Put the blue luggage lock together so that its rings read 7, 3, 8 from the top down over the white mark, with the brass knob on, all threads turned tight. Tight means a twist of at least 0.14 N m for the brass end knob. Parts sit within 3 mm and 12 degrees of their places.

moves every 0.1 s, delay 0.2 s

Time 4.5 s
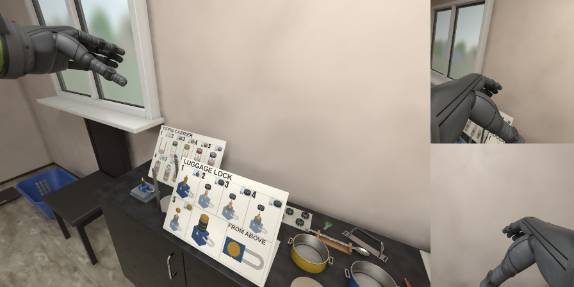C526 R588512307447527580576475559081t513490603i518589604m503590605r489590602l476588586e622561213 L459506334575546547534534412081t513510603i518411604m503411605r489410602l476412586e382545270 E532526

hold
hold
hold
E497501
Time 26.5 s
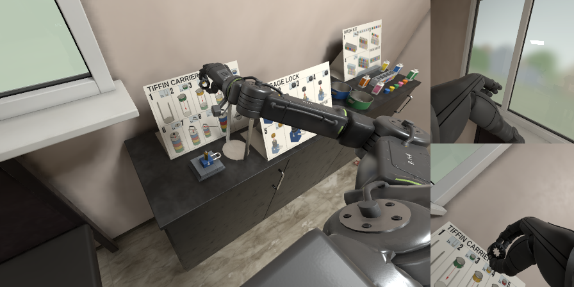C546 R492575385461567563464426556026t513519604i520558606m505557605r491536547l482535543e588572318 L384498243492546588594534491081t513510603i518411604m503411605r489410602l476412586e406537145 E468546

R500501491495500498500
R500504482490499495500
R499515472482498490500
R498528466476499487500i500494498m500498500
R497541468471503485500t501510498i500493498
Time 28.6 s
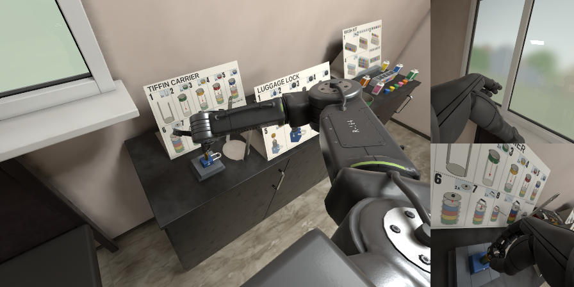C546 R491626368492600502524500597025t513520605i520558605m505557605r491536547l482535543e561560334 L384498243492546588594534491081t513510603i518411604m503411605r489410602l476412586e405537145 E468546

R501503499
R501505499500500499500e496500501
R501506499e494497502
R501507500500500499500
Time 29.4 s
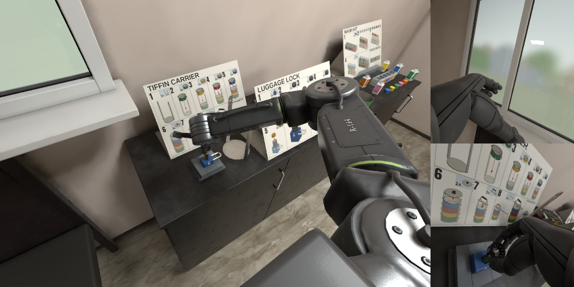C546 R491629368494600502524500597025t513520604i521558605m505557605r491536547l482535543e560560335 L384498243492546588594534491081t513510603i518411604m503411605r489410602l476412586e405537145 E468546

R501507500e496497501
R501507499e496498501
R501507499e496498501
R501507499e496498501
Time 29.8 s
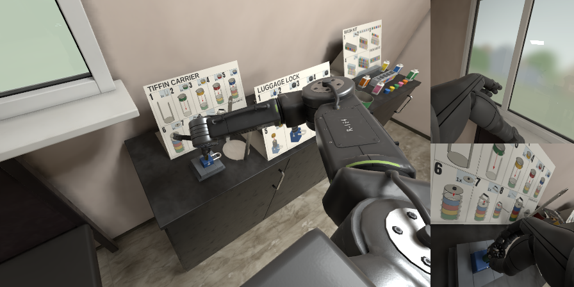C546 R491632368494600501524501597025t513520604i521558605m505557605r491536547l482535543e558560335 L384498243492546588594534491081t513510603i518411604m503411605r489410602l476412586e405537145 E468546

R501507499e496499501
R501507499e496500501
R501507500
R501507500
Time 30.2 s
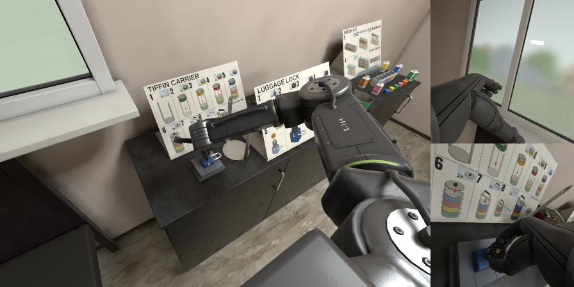C546 R491635368494600501524501597025t513520604i521558605m505557605r491536547l482535543e557560335 L384499243492546588594534491081t513510603i518411604m503411605r489410602l476412586e405537145 E468546

R501507500
R501507499
R501507499
R501507499
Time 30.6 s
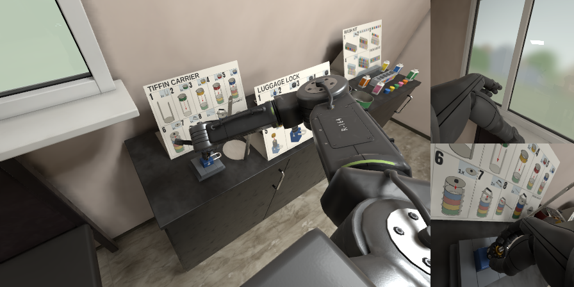C546 R491637368494600501524501597025t513520604i521558605m505557605r491536547l482535543e556560335 L384498243492546588594534491081t513510603i518411604m503411605r489410602l476412586e405537145 E468546

R501507499
R501507499
R501507500
R501506500
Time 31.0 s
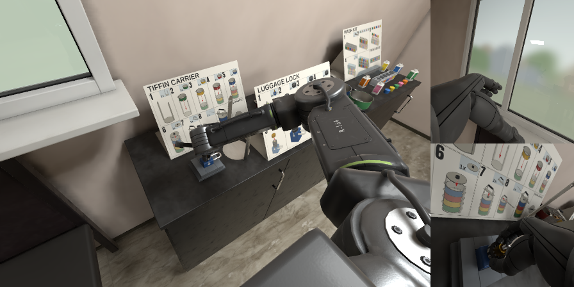C546 R491639368494600501524501597025t513520604i521558605m505557605r491536547l482535543e556561335 L384498243492546588594534491081t513510603i518411604m503411605r489410602l476412586e405537145 E468546

hold
hold
hold
Rt500505499i499496499m500499500
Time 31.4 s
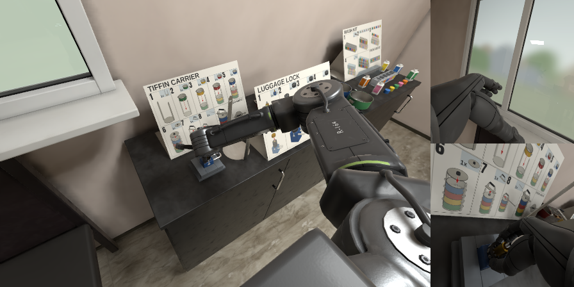C546 R491641368494600501524501597025t514519604i521558605m505557605r491536547l482535543e555562335 L384498243492546588594534491081t513510603i518411604m503411605r489410602l476412586e405537145 E468546

Rt500501500i500499500m500499500
Rt500499500i500501500m500501500
R501499499t500499500i500502500m500502500
R501490499t500498500i500502500m500503500
R501477500500498500500t500498500i500503500m500504500
R501460501500489500500t500496500i500505500m500506500r500500501l500499502e518479498
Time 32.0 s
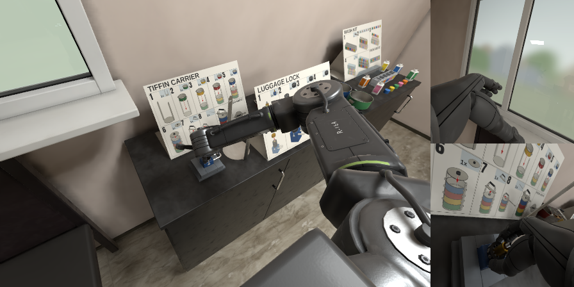C546 R491641368494600501524501597028t513518604i521559605m505557605r491536547l482535543e555562335 L384498243492546588594534491081t513510603i518411604m503411605r489410602l476412586e405537145 E468546

R501446501500478500500t500497500r500499503l500499503e529472495
R501437502500467500500i499502500r500498506l501498503e537466490
R501432503502461500500i499501500l501499504
R501430504508458502500r500500503l500500503
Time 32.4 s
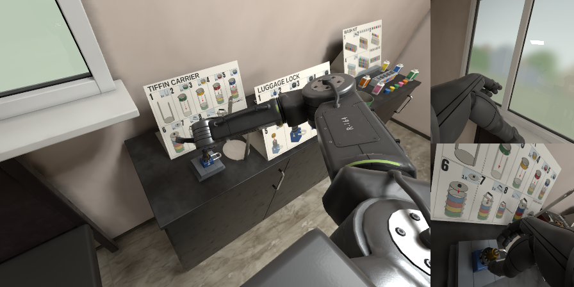C546 R491631368494600500515501599037t513514604i521564605m505563605r491535548l482534544e560557335 L384498243492546588594534491081t513510603i518411604m503411605r489410602l476412586e406537145 E468546

R502430505515458504500r500501503l500500502
R503431507523464507500t499500500r500500502l500500501
R504432509529473510500l500500501
R504433514532485513500r500500501
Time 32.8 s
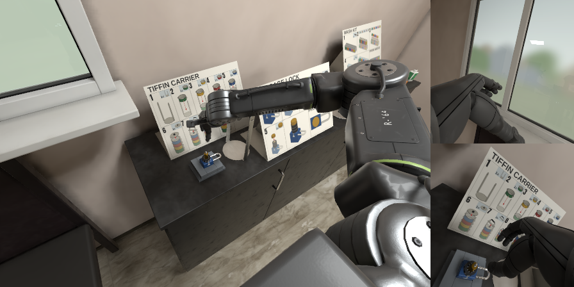C546 R491610370492600504470494595038t513514604i520565605m505564605r492534553l482533548e574549330 L384499243492546588594534491081t513510603i518411604m503411605r489410602l476412586e405537145 E468546

R504437519532493516500r500500501
R503447526532499517500l501500501
R503459531531501517500
R503474530527501515500
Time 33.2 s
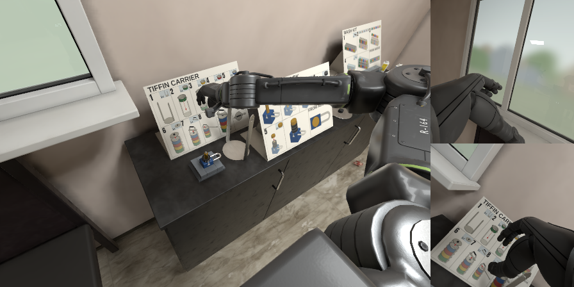C546 R492587375477591533452460578039t512514604i520565605m505564605r492534555l482533549e586549323 L384499243492546588594534491081t513510603i518411604m503411605r489410602l476412586e405537145 E468546

R503486524521501512500e500509499
R502495515513501508500e498506500
Re498503501
R500500502503500502500
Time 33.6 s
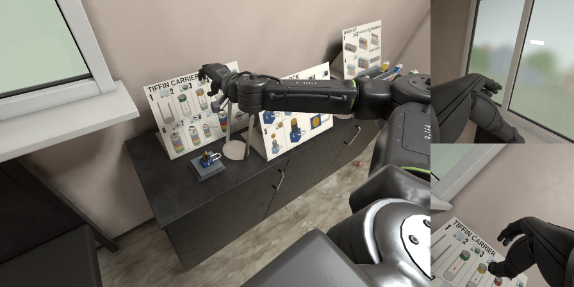C546 R492576386463572559462431561039t512514604i520565605m505564605r492534556l482533550e588552321 L384499243492546588594534491081t513510603i518411604m503411605r489410602l476412586e405537145 E468546

hold
hold
hold
R501499499
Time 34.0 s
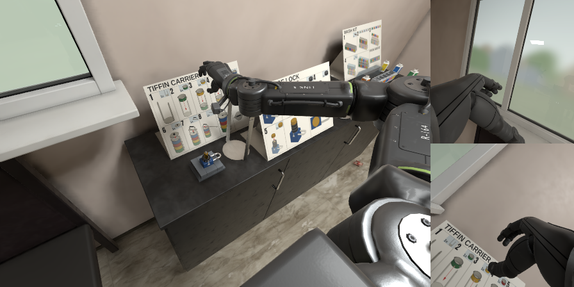C546 R492575388461567563465426557039t512514604i520565605m505564605r492534556l482533550e588552321 L384499243492546588594534491081t513510603i518411604m503411605r489410602l476412586e405537145 E468546

R501499499 B500499500
B500495501
B499490503
B498485505
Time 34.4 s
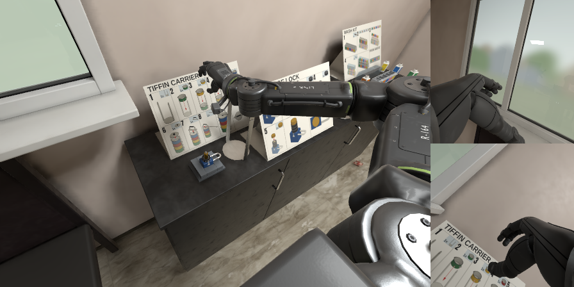C546 R492575388461567563465426557039t512514604i520565605m505564605r492534556l482533550e588552321 L384499243492546588594534491081t513510603i518411604m503411605r489410602l476412586e405537145 E468546

B498480506
B498475507
B498471509
B497466510
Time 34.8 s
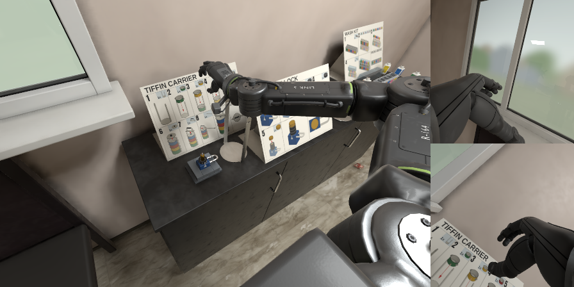C546 R492575388461567563465426557039t512514604i520565605m505564605r492534556l482533550e587552321 L384499243492546588594534491081t513510603i518411604m503411605r489410602l476412586e404537145 E468546

B497461511
B496457512
B496453514
B496449515
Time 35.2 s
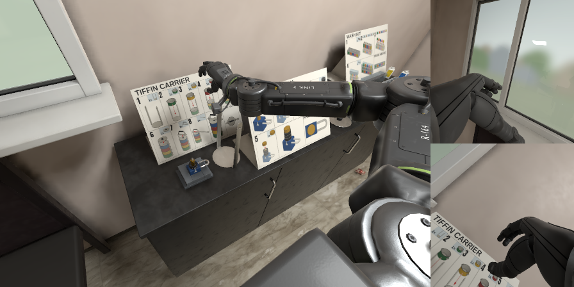C546 R492575388461567563465426557039t512514604i520565605m505564605r492534556l482533550e587552320 L384499243492546588594534491081t513510603i518411604m503411605r489410602l476412586e403537145 E468546

B496445516
B495442517
B495440518
B495437519
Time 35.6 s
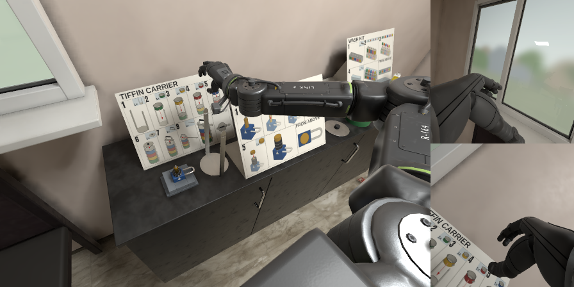C546 R492575388461567563465426557039t512514604i520565605m505564605r492534556l482533550e586552319 L384499243492546588594534491081t513510603i518411604m503411605r489410602l476412586e402537145 E468546

B495434519
B495432520
B495431521
B495429521
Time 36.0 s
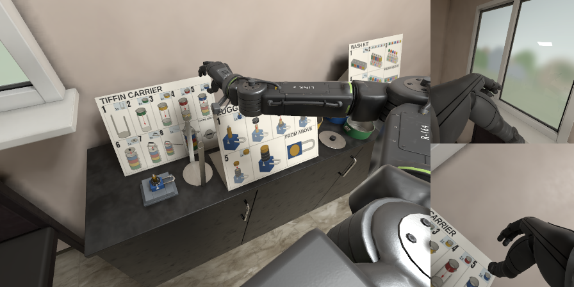C546 R492575388461567563465426557039t512514604i520565605m505564605r492534556l482533550e585552319 L384499243492546588594534491081t513510603i518411604m503411605r489410602l476412586e402537145 E468546

B495428521
B495428521
B495428521
B494428521
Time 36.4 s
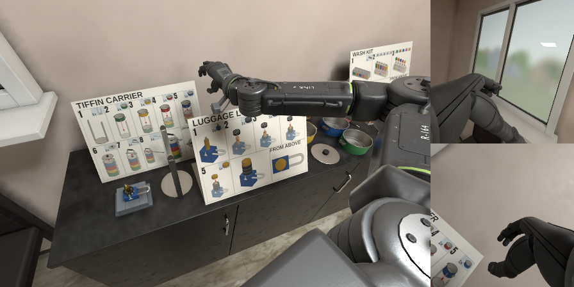C546 R492575388461567563465426557039t512514604i520565605m505564605r492534556l482533550e585552319 L384499243492546588594534491081t513510603i518411604m503411605r489410602l476412586e401537144 E468546

B494428521
B495429521
B495430521
B495432520
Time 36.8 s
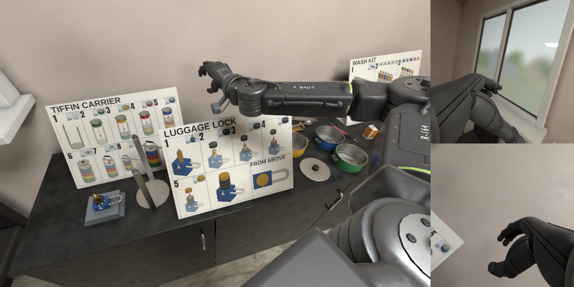C546 R492575388461567563465426557039t512514604i520565605m505564605r492534556l482533550e585552319 L384499243492546588594534491081t513510603i518411604m503411605r489410602l476412586e401537144 E468546

B495434519
B495436519
B495438519
B496441517
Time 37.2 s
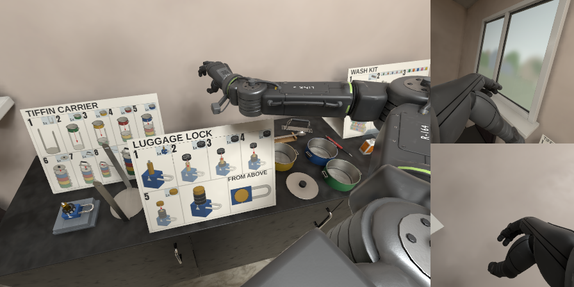C546 R492575388461567563465426557039t512514604i520565605m505564605r492534556l482533550e585552319 L384499243492546588594534491081t513510603i518411604m503411605r489410602l476412586e401537144 E468546

B496445516
B496449515
B496452514
B496456513
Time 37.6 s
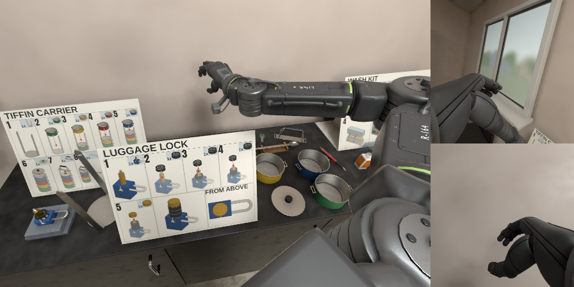C546 R492575388461567563465426557039t512514604i520565605m505564605r492534556l482533550e585552319 L384498243492546588594534491081t513510603i518411604m503411605r489410602l476412586e402537144 E468546

B497460512
B497465510
B497470509
B498474508
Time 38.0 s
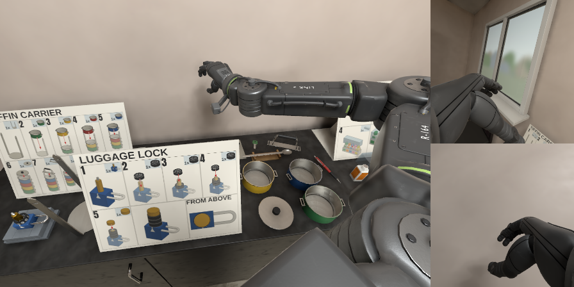C546 R492575388461567563465426557039t512514604i520565605m505564605r492534556l482533550e586552320 L384498243492546588594534491081t513510603i518411604m503411605r489410602l476412586e403537145 E468546

B498479506
B498484505
B499489503
B500494502
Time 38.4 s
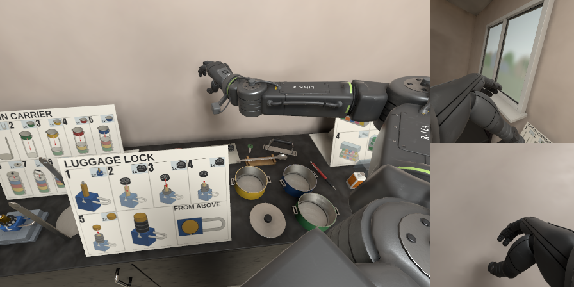C547 R492575388461567563465426557039t512514604i520565605m505564605r492534556l482533550e587552320 L384498243492546588594534491081t513510603i518411604m503411605r489410602l476412586e404537145 E468546

hold
hold
hold
hold
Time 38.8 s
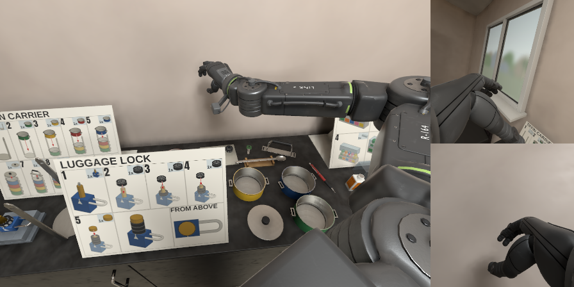C546 R492575388461567563465426557039t512514604i520565605m505564605r492534556l482533550e587552321 L384499243492546588594534491081t513510603i518411604m503411605r489410602l476412586e405537145 E468546

hold
hold
hold
hold
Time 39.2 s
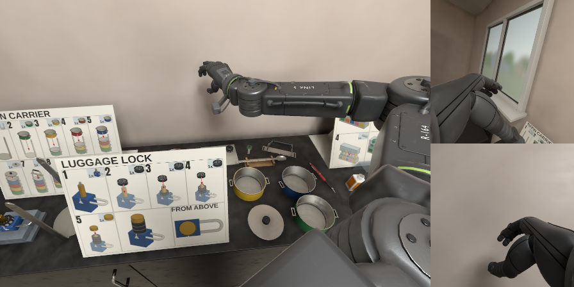C546 R492575388461567563465426557039t512514604i520565605m505564605r492534556l482533550e588552321 L384499243492546588594534491081t513510603i518411604m503411605r489410602l476412586e405537145 E468546

hold
R506506498497501498500
R511515497492501495500
R514532498486502491500
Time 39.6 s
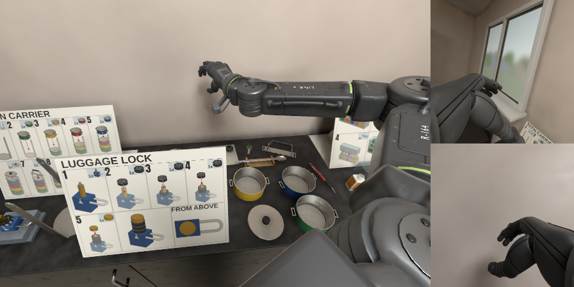C546 R492575388461567563465426557039t512514604i520565605m505564605r492534556l482533550e588552321 L384499243492546588594534491081t513510603i518411604m503411605r489410602l476412586e405537145 E468546

R513546498480503488500
R510557499476505486500
R507563500474505485500
R504566500473505485500e476497517 Le500500500
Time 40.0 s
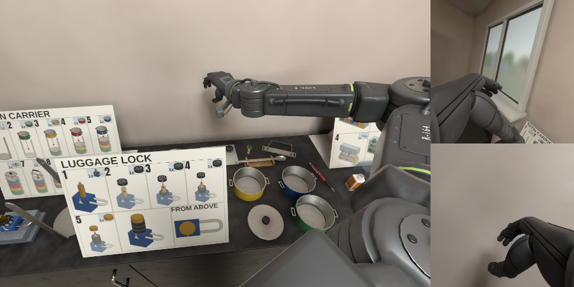C546 R496587387470580552460440569039t512514604i520565605m505564605r492534556l482533550e588552321 L384499243492546588594534491081t513510603i518411604m503411605r489410602l476412586e405537145 E468546

R503567501473505485500e471497518
R502567501473506486500e466500521
R502567501474506487500e462504521
R501567501478506489500e462509518
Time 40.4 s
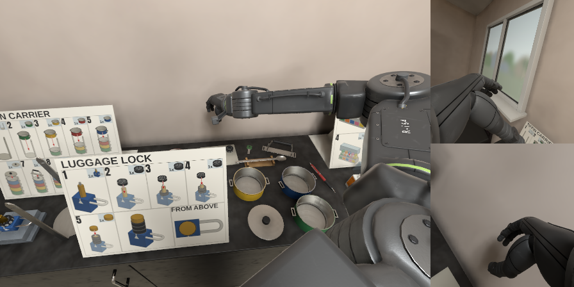C546 R498609387486595526457470585039t512514604i520565605m505564605r492534556l482533550e582552325 L384499243492546588594534491081t513510603i518411604m503411605r489410602l476412586e405537145 E468546

R501567500483505492500e463515516
R501562500490505495500
R501555499495504498500
R501544499
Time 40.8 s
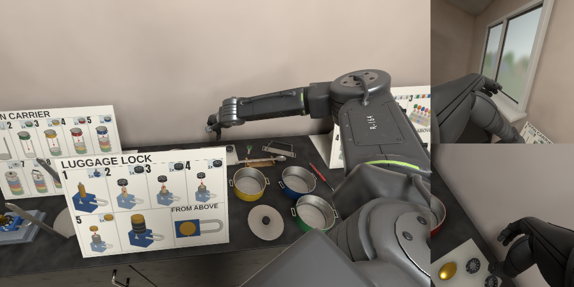C546 R499632387499600503460497592039t512514604i520565605m505564605r492534556l482533550e570554331 L384499243492546588594534491081t513510603i518411604m503411605r489410602l476412586e405537145 E468546

R501533499500502500500
R501520499
hold
hold
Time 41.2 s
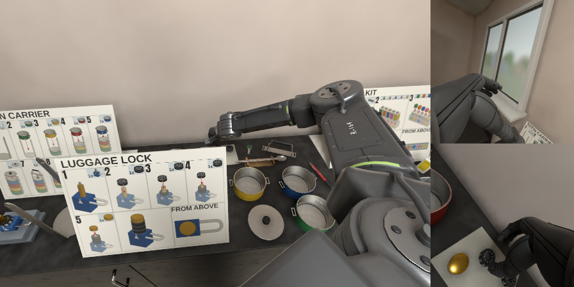C546 R499646387500600500463500593039t512514604i520565605m505564605r492534556l482533550e564561333 L384498243492546588594534491081t513510603i518411604m503411605r489410602l476412586e405537145 E468546

hold
hold
R501505499
R502511499
R502515499
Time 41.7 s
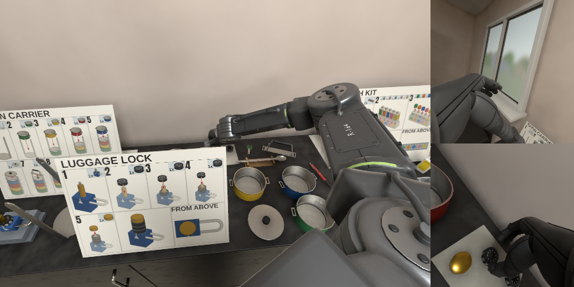C546 R499647387500600500464500593039t512514604i520565605m505564605r492534556l482533550e563563333 L384498243492546588594534491081t513510603i518411604m503411605r489410602l476412586e405537145 E468546

R501516499
R500512500
R500508499t500503500i500497500m500498500
R501504500500501500500t500505500i500495500m500496500
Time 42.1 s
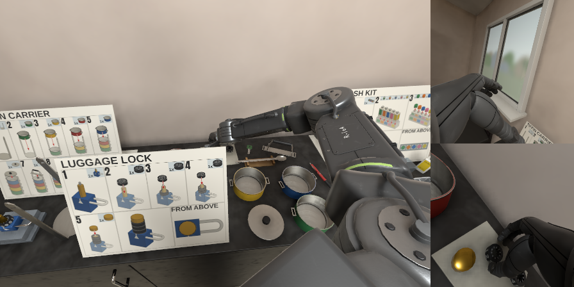C546 R499652386500600500464500593039t512514604i520565605m505564605r492534556l482533550e562565333 L384498243492546588594534491081t513510603i518411604m503411605r489410602l476412586e405537145 E468546

Rt500505500i500495500m500496500
Rt500504500i500495500m500496500
Rt500504500i500495500m500496500
Rt500499500i500499500m500496500
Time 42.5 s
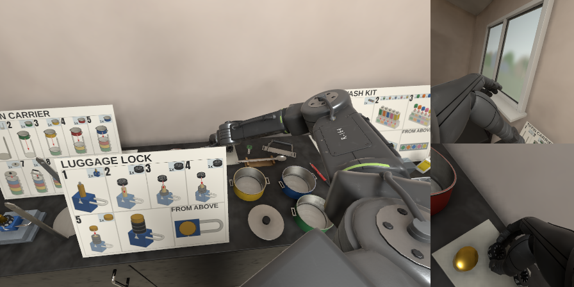C546 R499654387500600500464500593030t512518604i520560605m505560605r492534556l482533550e561567333 L384498243492546588594534491081t513510603i518411604m503411605r489410602l476412586e405537145 E468546

Rt500501500i500499500m500501500
Rt501506499i499497499m500499500r500500499
Rt501511498i499495499m500498499r500500497l500500498
Rt501508498i500496499
Rt501508498i500495499m500496499l500500498
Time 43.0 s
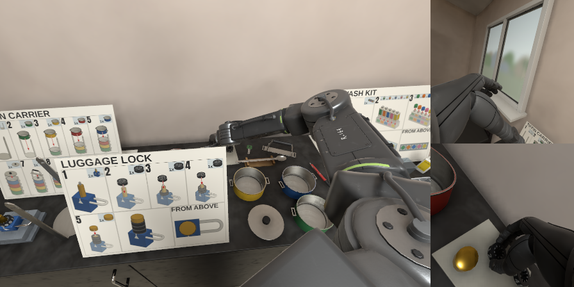C546 R499654387500600500465500594027t512519605i520558605m505559605r492534555l482533550e561567333 L384498243492546588594534491081t513510603i518411604m503411605r489410602l476412586e405537145 E468546

R500493499t501508498i499494499r500500498l500500498
R500483499r500500498e505488500
R501467499t500509499r500500498l501501498e510479500
R501450500500498500500r500500498e515471499
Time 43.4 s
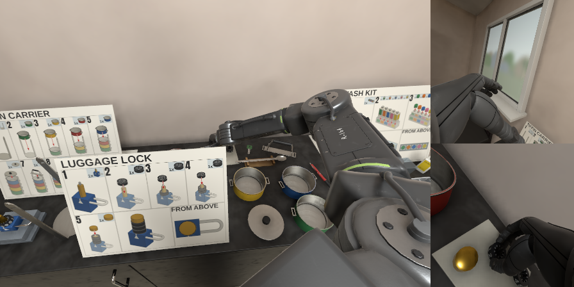C546 R499653386500600500465500594026t513520604i520558606m505558605r492534552l482533547e561567333 L384498243492546588594534491081t513510603i518411604m503411605r489410602l476412586e405537145 E468546

R500438499501496501500t501510498r500500498l500501498e520468497
R501430499502495501500t501511497m500496498r500500498e523468495
R501427498507493503500t501512497i499493498m500495498r500501498l500500498e530472490
R502426497514493507500e537480484
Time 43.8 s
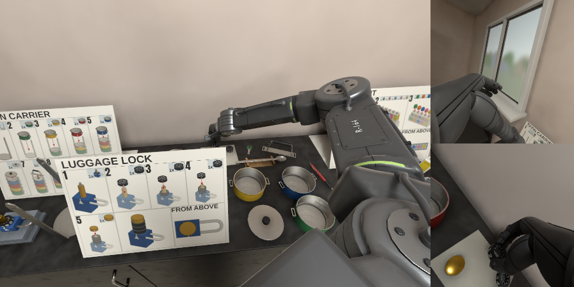C546 R499638387500600501462499593026t512520605i520558606m505558605r492534550l482534545e565559333 L384499243492546588594534491081t513510603i518411604m503411605r489410602l476412586e405537145 E468546

R503426496521493510500r500501499l500501499e541488480
R503426495526494513500r500501499e542495477
R503426495528496515500e538499477
R502426495529498516500e533500478
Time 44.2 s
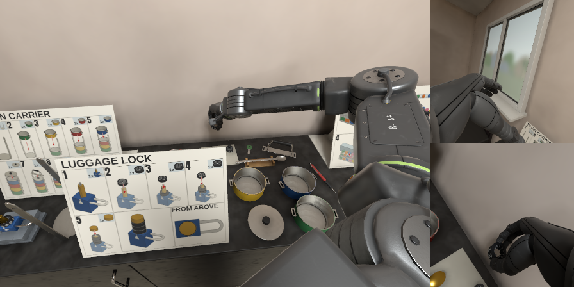C546 R499614386492598517456482588025t512520604i520558605m505558605r492535548l482535543e576551328 L384499243492546588594534491081t513510603i518411604m503411605r489410602l476412586e405537145 E468546

R502429495529499516500e527502481
R502434495530499516500e522503483
R502444496527499515500
R502457496522500512500
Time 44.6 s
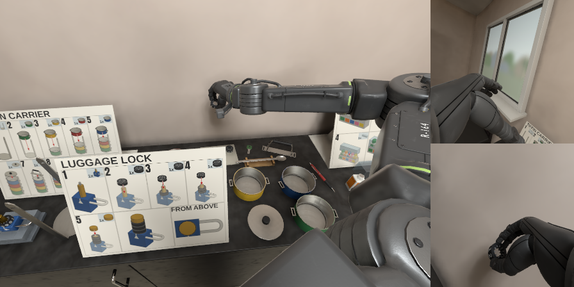C546 R499590386476585546460448576025t512520604i520558605m505558605r492536547l482535543e588551321 L384499243492546588594534491081t513510603i518411604m503411605r489410602l476412586e405537145 E468546

R501471497516500509500
hold
hold
hold
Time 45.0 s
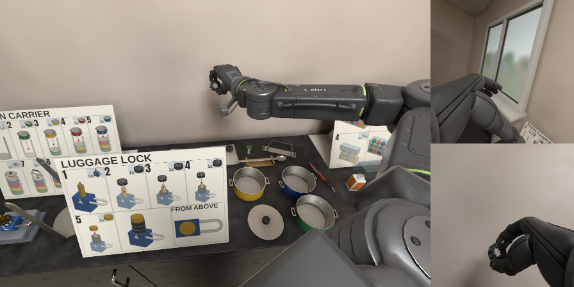C546 R499576386466569564468427561025t512520604i520558605m505558605r492536547l482535543e592552318 L384498243492546588594534491081t513510603i518411604m503411605r489410602l476412586e405537145 E468546

hold
hold
B500501500
B500505499
B501510497
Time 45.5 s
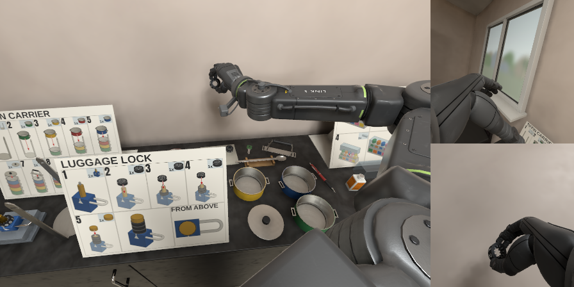C546 R499575386465567566469426559025t512520604i520558605m505558605r492536547l482535543e592552317 L384498243492546588594534491081t513510603i518411604m503411605r489410602l476412586e405537145 E468546

B502515495
B502520494
B503525493
B503529491
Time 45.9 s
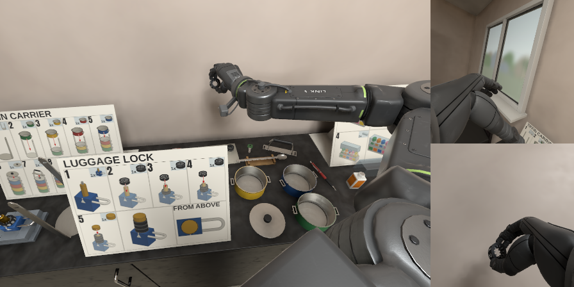C546 R499575386465567566469426559025t512520604i520558605m505558605r492536547l482535543e591552317 L384498243492546588594534491081t513510603i518411604m503411605r489410602l476412586e404537145 E468546

B504534489
B504539488
B505543487
B506546486
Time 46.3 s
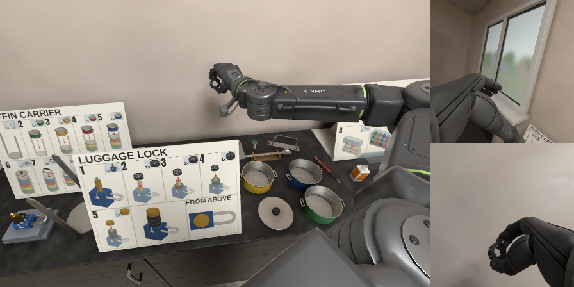C546 R499575386465567566469426559025t512520604i520558605m505558605r492536547l482535543e592552317 L384498243492546588594534491081t513510603i518411604m503411605r489410602l476412586e404537145 E468546

B506550485
B506554484
B507558482
B507561481
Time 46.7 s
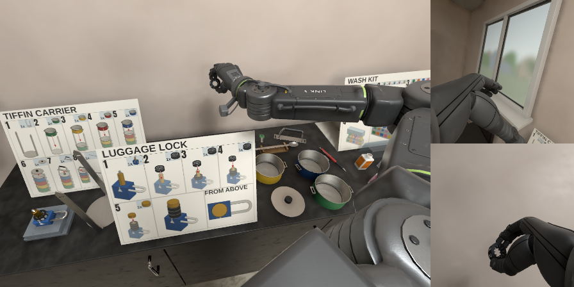C546 R499575386465567566469426559025t512520604i520558605m505558605r492536547l482535543e592552317 L384498243492546588594534491081t513510603i518411604m503411605r489410602l476412586e405537145 E468546

B507563481
B508565481
B509567480
B508569479
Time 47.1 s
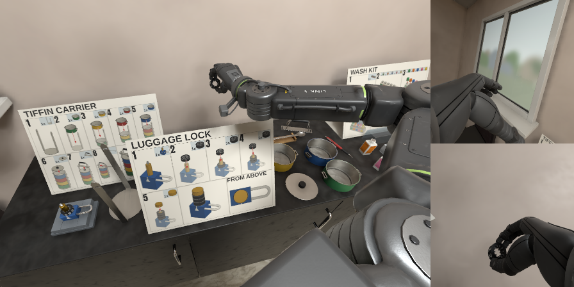C546 R499575386465567566469426559025t512520604i520558605m505558605r492536547l482535543e592552317 L384498243492546588594534491081t513510603i518411604m503411605r489410602l476412586e405537145 E468546

B508570478
B509571478
Rt502512498m500495499r499501499 B509572478
B509572478
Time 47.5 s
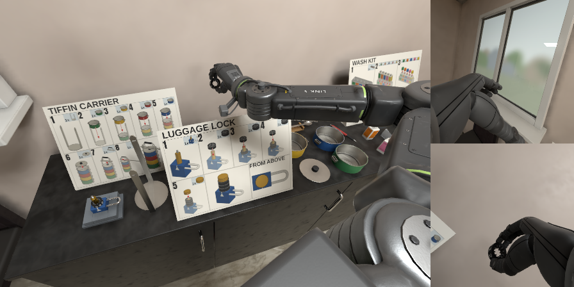C546 R499575386465567566469426559025t512520604i520558605m505558605r492536547l482535543e592552317 L384498243492546588594534491081t513510603i518411604m503411605r489410602l476412586e405537145 E468546

B509572478
B509571479
B508571479
R501499499 B508569479
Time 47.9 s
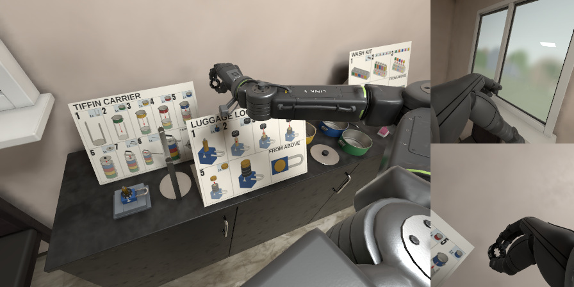C546 R499575386465567566469426559026t513520605i520558605m505558605r491536547l482535543e592552318 L384498243492546588594534491081t513510603i518411604m503411605r489410602l476412586e405537146 E468546

B508568479
B508565480
B508563481
B507561482
